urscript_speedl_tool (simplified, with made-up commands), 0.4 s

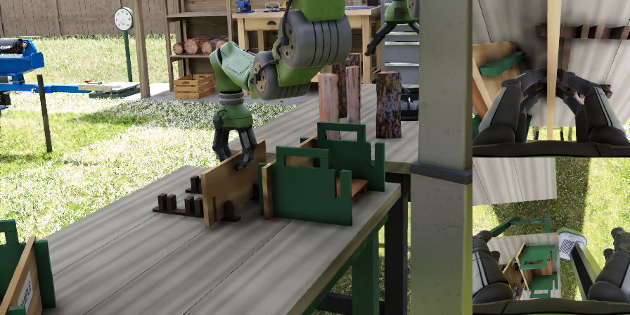R 445 263 1931, 0 100 0, 86 0 -51, 126, tips 19 -94 133, 18 95 133, -18 94 133, -18 -95 133. L -29 465 1658, 0 100 0, -89 0 46, 10, tips 18 13 148, 18 -13 147, -18 -13 148, -18 13 147. Base. Camera 583, -2 26 96, 100 6 0

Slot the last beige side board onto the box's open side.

right: speedl(in_tool([0.000, 0.000, 0.000, 0.00, 0.00, 0.00]), a=5)
right: rq_move(0)
right: set_thumb([0.000, 0.000, 0.000])
right: set_index([0.000, 0.000, 0.000])
right: set_middle([0.000, 0.000, 0.000])
right: set_ring([0.000, 0.000, 0.000])
left: speedl(in_tool([-0.002, -0.001, -0.065, 0.00, 0.00, 0.00]), a=5)
left: rq_move(255)
left: set_thumb([0.000, -0.073, -0.050])
left: set_index([0.000, 0.098, -0.075])
left: set_middle([0.000, 0.098, -0.078])
left: set_ring([0.000, -0.092, -0.072])
set_base([0.000, 0.000, 0.000])
